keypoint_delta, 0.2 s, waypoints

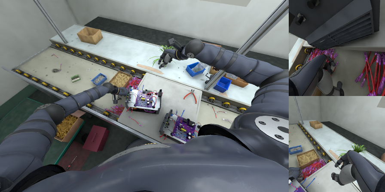R 98 418 471, -46 89 -5, -9 0 100, 9, tips 15 30 125, 16 65 126, 6 44 74, -10 40 66, -22 39 60. L -170 726 403, -16 99 5, -91 -13 -40, 34, tips 16 -14 110, 15 -81 111, 6 -44 74, -10 -40 66, -22 -39 59. Base. Head -13 60. Camera 731, 0 86 50, 100 0 0

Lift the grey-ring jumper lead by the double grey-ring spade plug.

R500499499499501506500501497t500500500i499500499m500500499r500500500l500500500 L489501489492499505504501500t500501500i500500500m500500500r500500500l500500500 B500500500
